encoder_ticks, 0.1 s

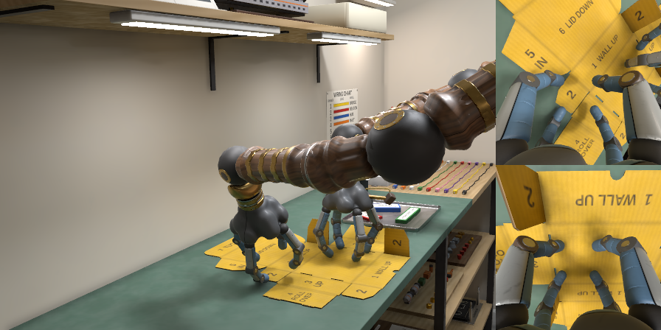R joints 26 67 -101 83 68 -77 18, 690 -47 21, 0 0 -100, 71 70 0, 79, tips 0 -50 179, 49 0 179, 0 49 179, -50 -1 179. L joints 37 58 -80 63 85 -72 109, 796 154 42, 0 -49 -87, -1 -87 49, 82, tips 0 49 179, 50 0 179, 0 -52 179, -49 0 179. Torso joints 478. Base. Camera 203 1202 472, 52 -84 -17, -85 -52 -3
2342,2811,895,2993,2818,1175,2249,79,0,-50,179,49,0,179,0,49,179,-50,-1,179,2463,2704,1133,2762,3011,1232,3288,82,0,49,179,50,0,179,0,-52,179,-49,0,179,478,0,0,2048

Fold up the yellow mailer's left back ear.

2339,2803,890,2983,2814,1183,2246,86,0,-51,180,52,1,181,-2,54,181,-51,2,181,2465,2707,1136,2765,3024,1229,3286,69,0,49,179,50,0,179,0,-50,179,-50,0,179,477,0,0,2048
